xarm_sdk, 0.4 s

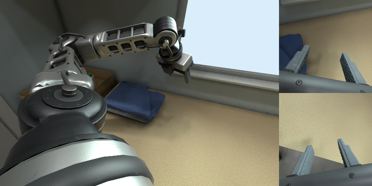R 445 -118 203, 43 18 -89, 89 -26 38, 50. L 427 396 241, 56 14 -82, 24 -97 0, 65. Base. Head 62 36. Camera 81 77 482, 38 71 -59, 88 -47 0
right.set_servo_cartesian([445.1, -118.2, 203.4, 157.0, -15.7, 80.3])
right.set_gripper_position(389)
left.set_servo_cartesian([427.4, 396.0, 241.5, -179.9, -34.9, 13.5])
left.set_gripper_position(501)
base.move(0.0, 0.0, 0.0)
head.move(61.9, 35.9)

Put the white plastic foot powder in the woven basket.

right.set_servo_cartesian([445.2, -118.2, 203.2, 157.0, -15.7, 80.3])
left.set_servo_cartesian([466.1, 324.2, 236.7, -180.0, -35.1, 5.1])
head.move(61.8, 36.0)
